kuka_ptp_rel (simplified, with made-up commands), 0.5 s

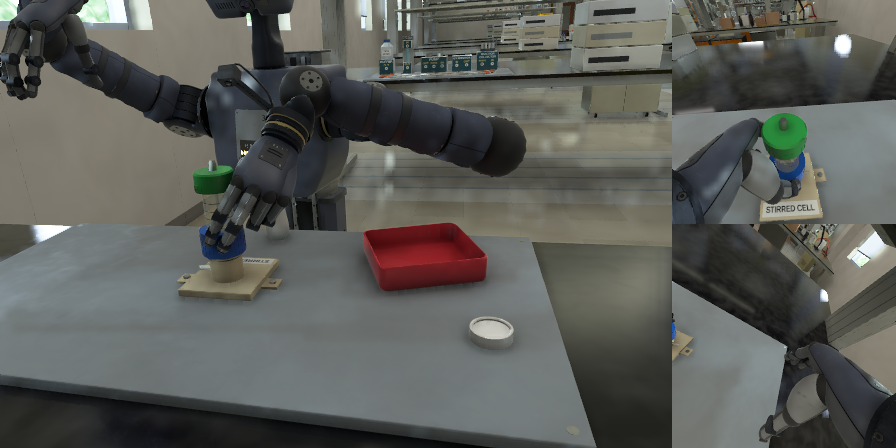R joints 126 27 -83 91 -91 97 -116, 518 -71 261, 0 0 -100, 100 0 0, 96, tips 15 -12 123, 21 106 124, 4 106 125, -13 107 122, -28 104 102. L joints 77 61 -60 120 60 -76 92, 559 204 75, 22 -48 -85, -91 -42 0, 49, tips 16 -15 124, 24 -79 125, 6 -79 125, -10 -41 57, -21 -41 51. Torso joints 659. Camera 1058 588 301, -86 -38 -35, -39 92 -6

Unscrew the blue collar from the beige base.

R: PTP_REL {A1 0.01, A2 -0.09, A3 -0.02, A4 -0.05, A5 -0.01, A6 0.01, A7 0.02}
L: PTP_REL {A1 0.66, A2 -3.18, A3 -0.64, A4 2.11, A5 -5.81, A6 -9.04, A7 11.18}
L: GRIP(56.5)
L: SET_thumb({thumb_x -1.2, thumb_y 19.4, thumb_z 2.0})
L: SET_index({index_x 1.7, index_y -14.1, index_z 1.4})
L: SET_middle({middle_x 1.3, middle_y -14.8, middle_z 2.1})
